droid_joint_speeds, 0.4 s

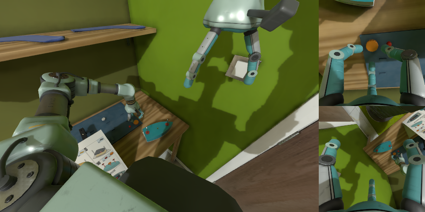R joints 160 -2 -133 82 -44 99 108, 383 25 537, 0 0 -100, 0 100 0, 142, tips 0 -82 147, 71 41 147, -71 41 147. L joints 90 61 -116 96 108 -75 60, 466 400 73, 0 0 -100, -100 -5 0, 48, tips 0 32 147, 28 -16 146, -28 -16 146. Torso joints 380. Base. Camera 99 38 663, 65 30 -70, 42 -91 0

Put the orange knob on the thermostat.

[0.00, 0.00, 0.00, 0.00, 0.00, 0.00, 0.00, 0.00, 0.000, 0.000, 0.000, 0.000, 0.000, 0.000, 0.000, 0.000, 0.000, -0.05, -0.01, 0.00, -0.03, -0.03, 0.05, -0.02, 0.66, 0.000, 0.000, 0.000, 0.000, 0.000, 0.000, 0.000, 0.000, 0.000, 0.000, 0.000, 0.000, 0.000]
